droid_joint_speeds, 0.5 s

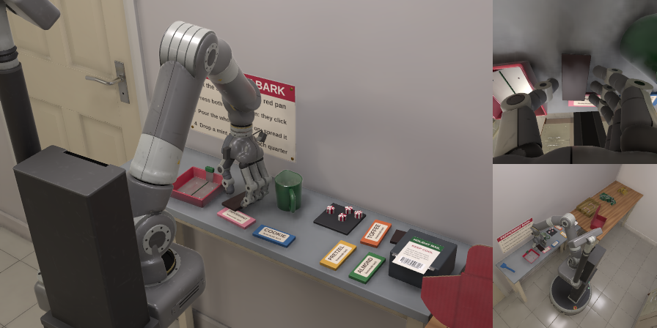R joints 17 22 27 115 -28 61 99, 499 46 39, -11 -1 -99, -16 -99 3, 59, tips 0 -43 176, 30 40 178, 0 40 178, -30 40 178. Torso joints 669. Camera -762 -854 1049, 71 49 -51, 55 -84 -5

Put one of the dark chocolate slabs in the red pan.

[0.01, 0.05, 0.02, 0.01, -0.03, -0.06, 0.06, 0.62, 0.000, 0.003, 0.000, 0.000, -0.003, 0.000, 0.000, -0.004, 0.000, 0.000, -0.003, 0.000, 0.000]
